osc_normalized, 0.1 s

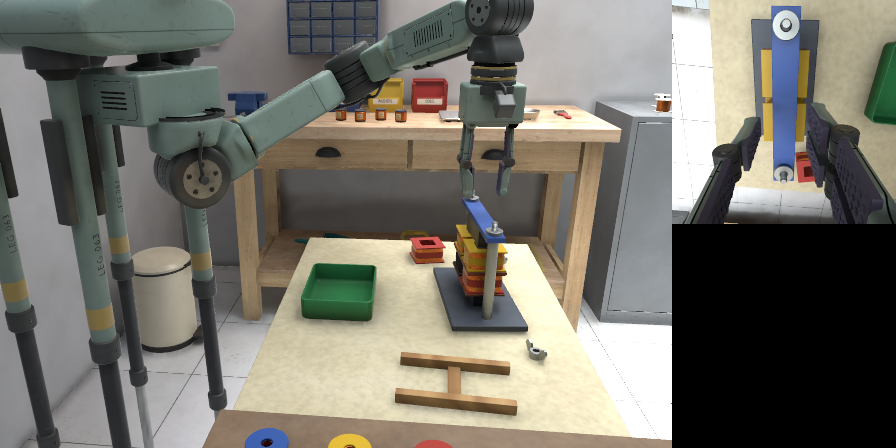R 720 84 198, 0 1 -100, -91 -42 0, 40. Base. Camera 886 -757 429, -42 84 -33, 90 44 -1

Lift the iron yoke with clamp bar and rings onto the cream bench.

[-0.001, -0.003, -0.010, 0.000, 0.000, 0.000, 0.33, 0.000, 0.000, 0.000]
